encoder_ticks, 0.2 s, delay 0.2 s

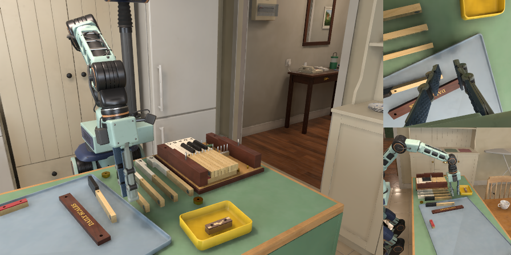R joints 34 39 28 75 -16 59 -97, 636 -163 91, 19 2 -98, 98 2 19, 32. Torso joints 303. Base. Camera 1254 -379 472, -79 52 -32, 55 84 0
2436,2495,2365,2906,1870,2721,939,32,303,0,0,2048

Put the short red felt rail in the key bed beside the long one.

2586,2457,2370,2967,1888,2758,766,32,303,0,0,2048
